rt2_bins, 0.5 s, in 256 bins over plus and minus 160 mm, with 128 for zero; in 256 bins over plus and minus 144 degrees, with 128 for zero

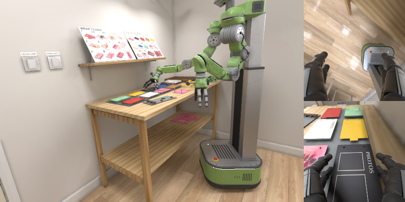R 697 -255 34, 43 66 -62, 83 -55 0, 107, tips 18 -62 147, 18 61 146, -18 64 146, -18 -64 146. L 315 370 37, 0 0 -100, 0 -100 0, 126, tips 18 74 147, 18 -74 147, -18 -74 147, -18 74 147. Base. Camera 515 1379 324, 10 -96 -25, -99 -8 -7

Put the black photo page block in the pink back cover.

0 128 128 144 128 128 128 38 128 128 128 128 128 128 128 126 128 128 130 129 128 128 128 128 128 128 0 128 128 128 128 128 128 128 128 128 128 128 128 128 128 128
